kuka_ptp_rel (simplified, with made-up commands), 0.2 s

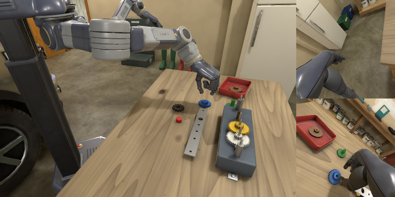R joints 59 93 -102 85 55 -67 79, 577 -402 65, 2 -2 -100, 74 -67 3, 13, tips 15 27 124, 15 67 125, 6 43 74, -10 41 66, -22 39 59. L joints -47 70 51 99 -50 -98 -28, 541 133 187, 0 0 -100, -100 0 0, 96, tips 15 12 123, 21 -106 124, 4 -106 125, -13 -107 122, -28 -104 102. Torso joints 531. Base. Camera 174 -912 429, 25 81 -53, 95 -32 -5

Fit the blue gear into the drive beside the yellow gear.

R: PTP_REL {A1 -0.16, A2 -1.78, A3 -1.01, A4 -0.22, A5 -1.98, A6 0.77, A7 1.00}
R: GRIP(13.2)
